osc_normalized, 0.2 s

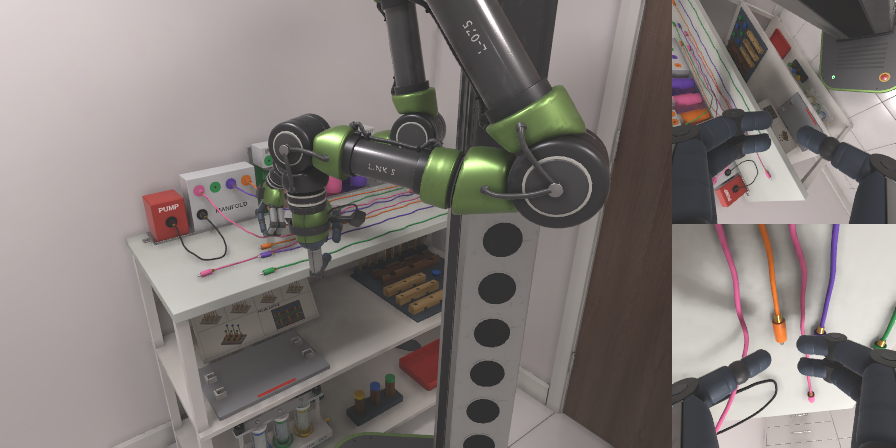R 400 -319 45, 20 20 -96, -63 78 3, 22, tips 0 -20 130, 12 19 130, -12 19 131. L 171 92 208, -14 -62 -77, 11 76 -64, 21, tips 0 20 130, 12 -18 131, -12 -18 131. Base. Camera 70 847 591, 11 -91 -40, -99 -10 -4

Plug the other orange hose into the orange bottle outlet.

[0.007, -0.010, -0.061, 0.000, 0.000, 0.007, 0.65, 0.000, 0.000, 0.000, 0.000, 0.000, 0.000, 0.000, 0.000, 0.000, 0.000, 0.000, 0.000, 0.000, 0.000, 0.000, 0.67, 0.000, 0.000, 0.000, 0.000, 0.000, 0.000, 0.000, 0.000, 0.000, 0.000, 0.000, 0.000]
